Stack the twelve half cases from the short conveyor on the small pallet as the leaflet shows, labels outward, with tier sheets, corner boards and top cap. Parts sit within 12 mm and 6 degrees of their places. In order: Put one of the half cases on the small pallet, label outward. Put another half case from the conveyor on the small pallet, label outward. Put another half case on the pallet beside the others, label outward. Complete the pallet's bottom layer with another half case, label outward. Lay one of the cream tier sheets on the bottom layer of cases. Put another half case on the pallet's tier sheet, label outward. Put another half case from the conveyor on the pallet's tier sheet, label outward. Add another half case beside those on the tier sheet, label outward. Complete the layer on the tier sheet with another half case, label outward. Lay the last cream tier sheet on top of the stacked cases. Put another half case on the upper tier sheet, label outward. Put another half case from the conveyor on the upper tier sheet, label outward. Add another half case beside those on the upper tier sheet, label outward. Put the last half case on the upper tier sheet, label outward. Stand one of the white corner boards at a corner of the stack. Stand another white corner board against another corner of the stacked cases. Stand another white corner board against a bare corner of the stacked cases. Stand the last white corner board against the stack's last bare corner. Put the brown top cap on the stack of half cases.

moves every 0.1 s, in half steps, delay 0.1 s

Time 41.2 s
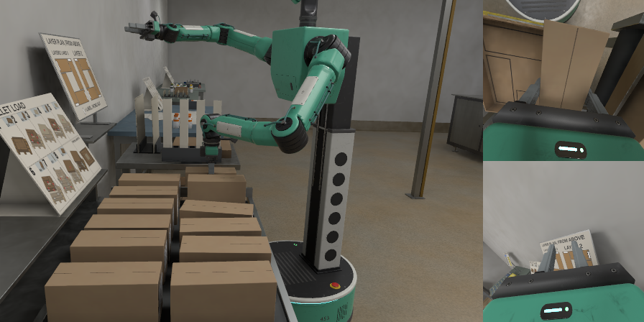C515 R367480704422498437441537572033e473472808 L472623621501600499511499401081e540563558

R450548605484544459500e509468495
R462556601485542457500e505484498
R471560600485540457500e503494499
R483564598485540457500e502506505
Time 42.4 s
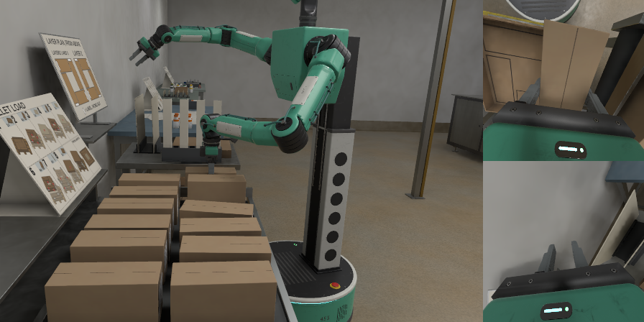C515 R360520764429570503561559553033e478476814 L472623621501600499511499401081e540563558

R573552555486532449500
R580546547486530449500e500498500
R585538540486528449500
R588528533486524449500
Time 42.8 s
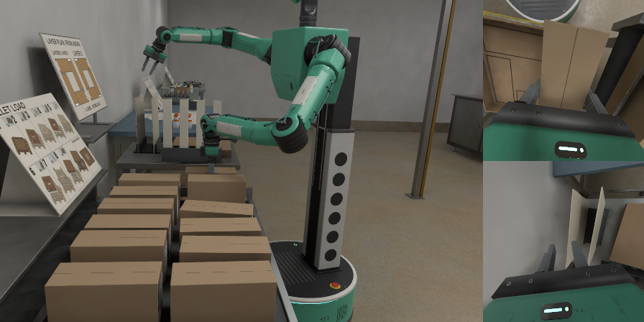C515 R374532776460591507588536530033e480478816 L472623621501600499511499401081e540563558

R587518526488522450500e499514502
R571510517490516460500e497516501
R549504511491510473500
R528498505495506485500
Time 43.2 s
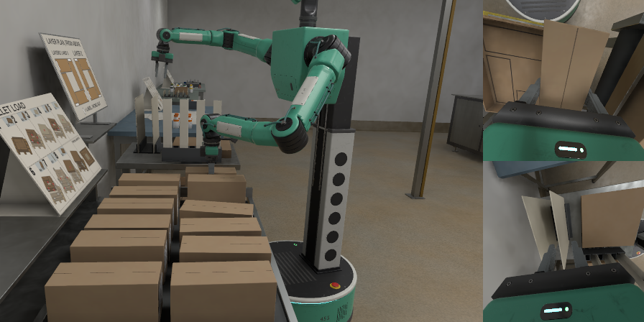C515 R392537782496600501599504513033e482481818 L472623621501600499511499401081e540563558

hold
hold
hold
hold
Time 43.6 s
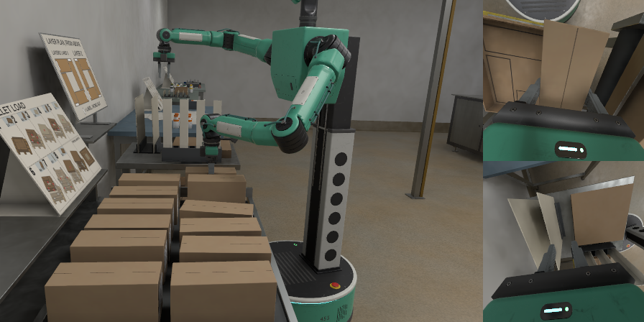C515 R394537783500600500599500511033e482481818 L472623621501600499511499401081e540563558

hold
R504496500
R507494498 L503494499
hold
hold
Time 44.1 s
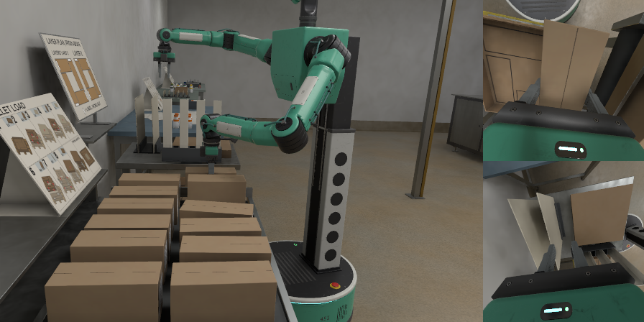C515 R395536783500600500599500511033e482481819 L472623621501600499511499401081e540563558

hold
L500496500
L497498503
L493506506499500502500
L492516510
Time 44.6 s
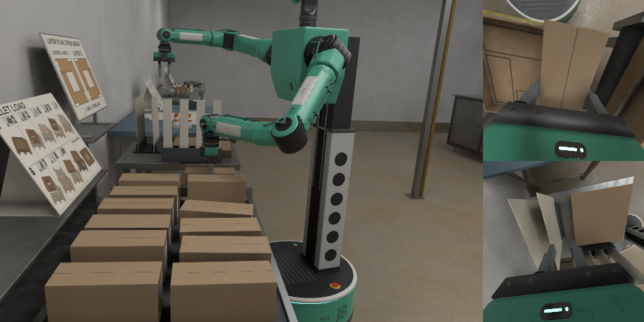C515 R395536783500600500599500511033e482481818 L471624621501600499511499401081e539563559

L495530507
L497538503
L497538501
L499532502
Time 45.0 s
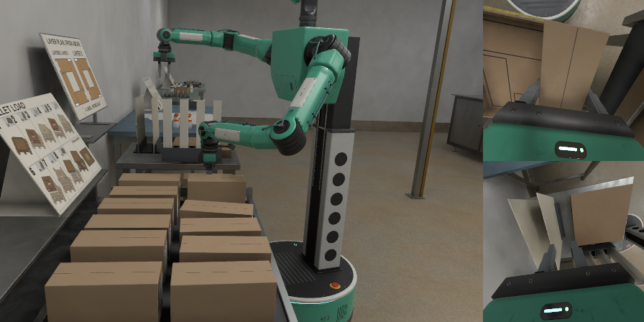C515 R395536783500600500599500511033e482481818 L469633623501600499510499401081e539566563

L502520501
L503508499
hold
L503496499501500503500
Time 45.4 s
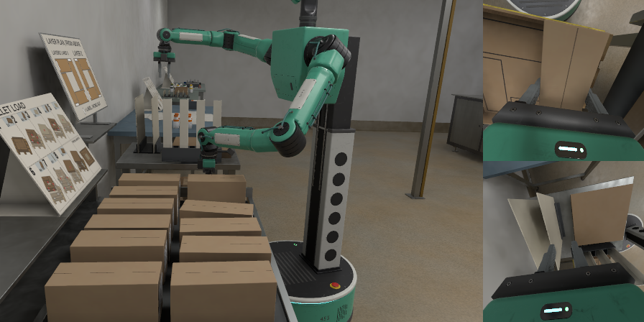C515 R395536783500600500599500511033e482481818 L469636623501600499511499401081e539567564

hold
hold
L503500499499500502519
hold
L503498499
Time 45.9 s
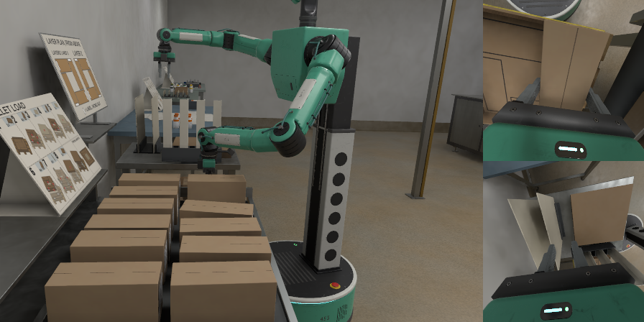C515 R395536783500600500599500511033e482481818 L469636623501600499511499401097e539567564

L503494499
R503498499 L501484498
L501468498
L503440499
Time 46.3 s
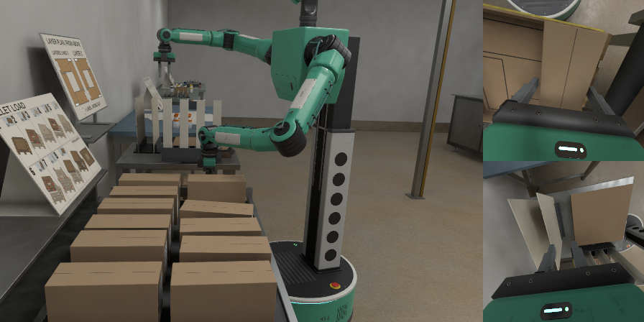C515 R395536783500600500599500511033e482481818 L469634623500600499511499401100e539567563

L501414496e484472481
L494396489e479464477
L484396476e477460478
L466414454e477460478
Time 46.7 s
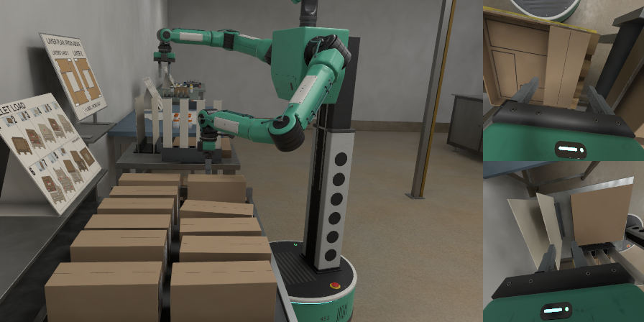C515 R395536783500600500599500511033e482481818 L468616622500600499511499401100e537562559

L451436433e478460479
L433456413e479460481
L422470398e478460485
L418478392
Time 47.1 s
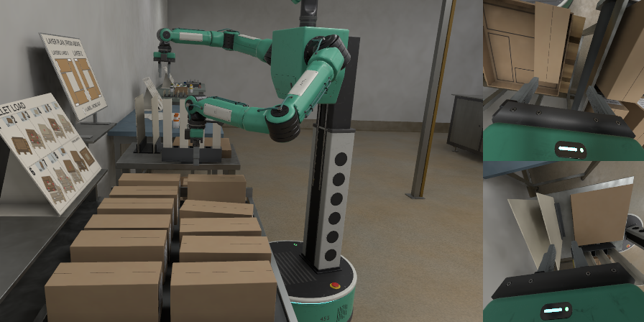C515 R395536783500600500599500511033e482481818 L454603604500600499511499401100e532551554

L417478394
L415478393
L418480397
L428482405
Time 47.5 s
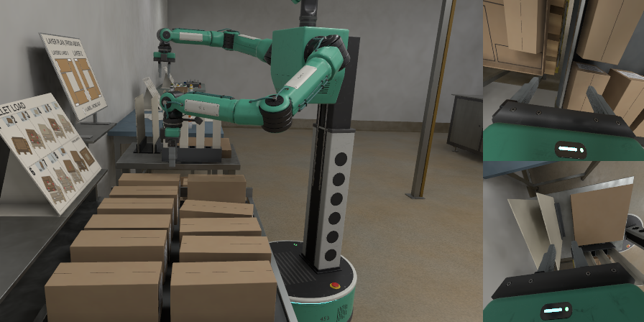C515 R395536783500600500599500511033e482481819 L436599581501600500511500401100e525544554

L439484420
L456488442
L473492464
L488494482
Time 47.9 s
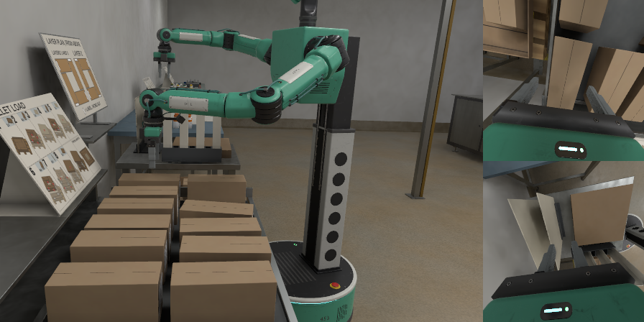C515 R395537783500600500599500511033e482481819 L425596568501600500511500401100e518539557

hold
hold
L503500499499500502500
L503500499
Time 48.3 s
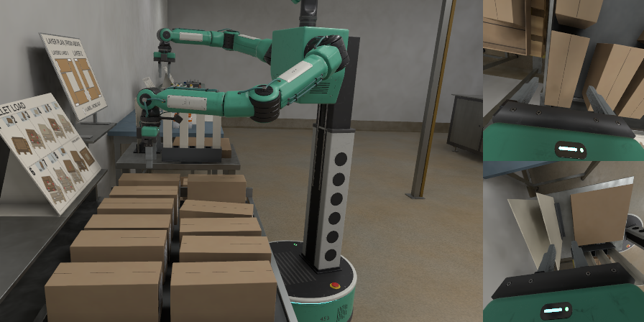C515 R395536783500600500599500511033e482481819 L425596568500600499511499401100e517539557

Le496492500
Le492476493
Le490464487
Le488456487
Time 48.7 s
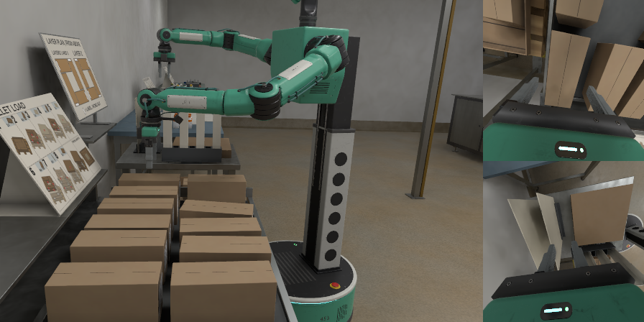C515 R395537783500600500599500511033e482481819 L425596568500600499511499401100e518537556

L504498500e487454489
Le486456492
Le485456494
L503498499e484456498
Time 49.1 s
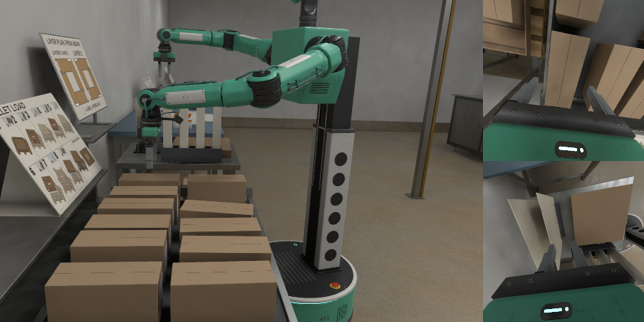C515 R395536783500600500599500511033e482481819 L425596568500600499511499401100e516527552

Le485460500
hold
hold
hold
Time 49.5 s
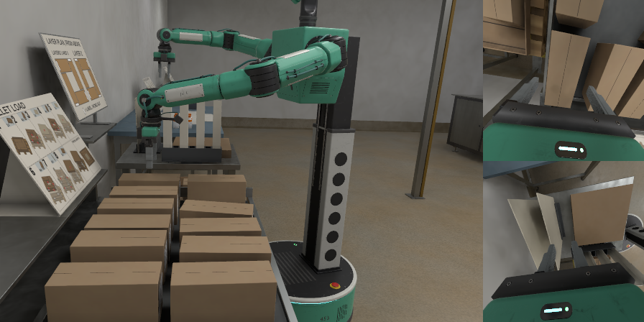C515 R395536783500600500599500511033e482481819 L425596567499600499511499401100e515519551

L503510499501500498500
L500526500
L500548500
L498560499501500498500
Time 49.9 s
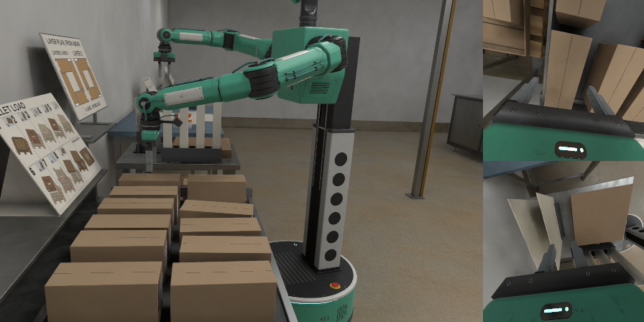C515 R395536783500600500599500511033e482481819 L424602567500600499511499401100e513522553

L500564500
L500556500e487526527
L503544499e489520522
L503526499e492514516
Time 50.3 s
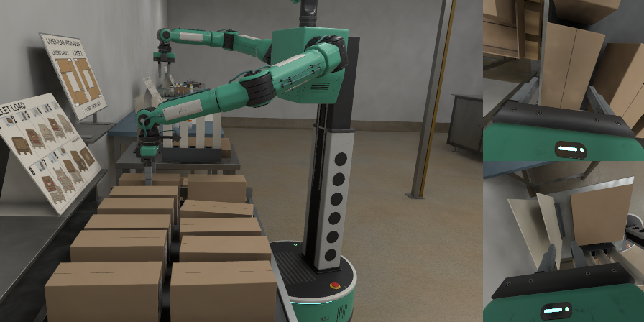C515 R395537783500600500599500511033e482481819 L424613568502600500511500401100e511527557

L503512499
hold
hold
L504498500500500500467
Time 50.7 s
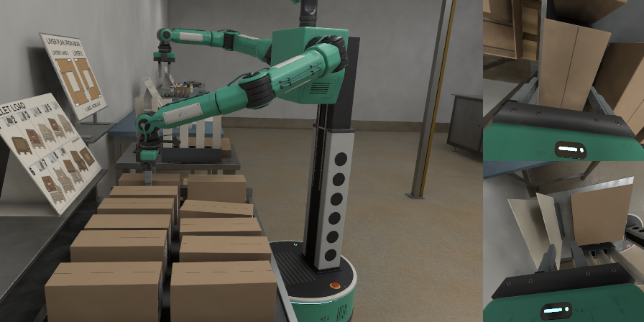C515 R395536783500600500599500511033e482481819 L424616567501600500511499401100e511529559

hold
hold
L503498499
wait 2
L503484499
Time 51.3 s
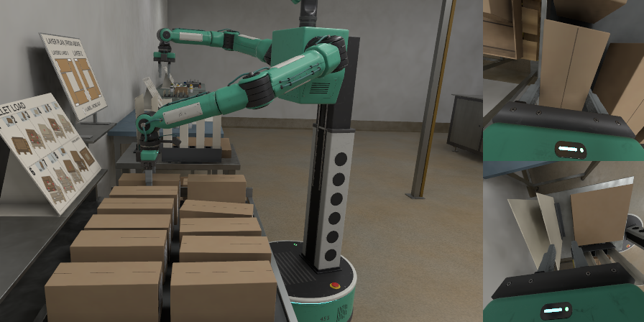C515 R395536783500600500599500511033e482481819 L424616567501600500511499401081e511529558

L503466499
L501432498
L502402501
L503388508501506503500e505450476
